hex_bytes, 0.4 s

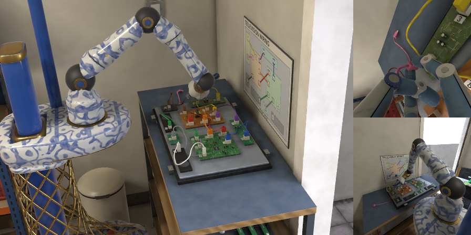R 18 959 1928, -16 58 80, 5 81 -58, 19, tips 0 28 102, 12 2 148, -11 2 148. Base. Camera 1053, -3 49 87, 100 6 0

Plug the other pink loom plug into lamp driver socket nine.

8AF86A86684A7F48A0F8D800800800800800800800800800800800800
